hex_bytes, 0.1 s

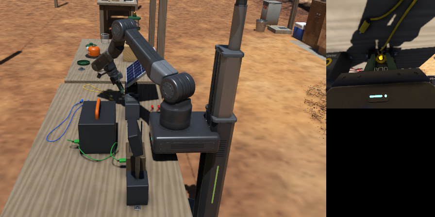R -213 808 1835, 44 89 5, -11 0 99, 30. Base. Camera 864, 3 45 89, 100 -6 0

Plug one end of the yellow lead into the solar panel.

7F88037BD8047EE7FEB91800800800
